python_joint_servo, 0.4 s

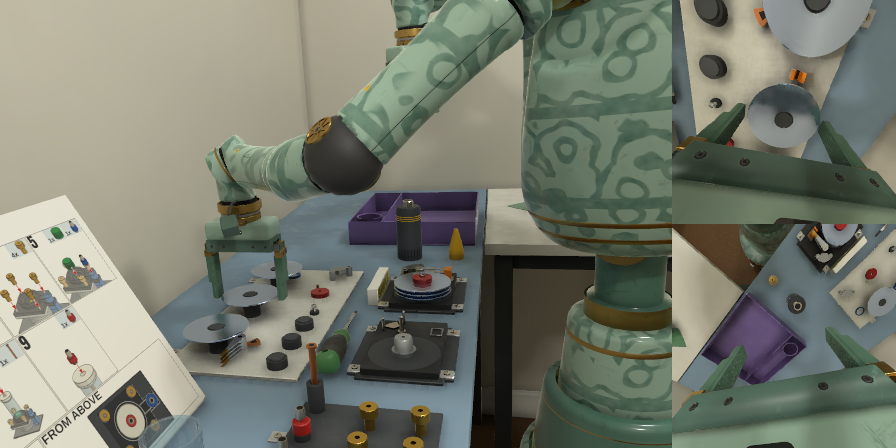R joints 104 28 -101 103 -111 97 -127, 434 -88 295, -1 2 -100, 15 99 2, 110. L joints 38 36 -38 73 80 -105 -13, 488 342 42, 0 0 -100, 90 43 0, 103. Torso joints 418. Base. Camera -216 918 380, 64 -73 -25, -76 -64 -7
right.servo_j([1.815, 0.481, -1.758, 1.797, -1.936, 1.698, -2.219])
right.gripper.move(0.110)
left.servo_j([0.658, 0.625, -0.660, 1.278, 1.395, -1.838, -0.234])
left.gripper.move(0.103)
torso.move(0.418)
base.move(0.000, 0.000, 0.000)

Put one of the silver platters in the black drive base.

left.servo_j([0.656, 0.629, -0.659, 1.284, 1.399, -1.842, -0.231])
left.gripper.move(0.085)
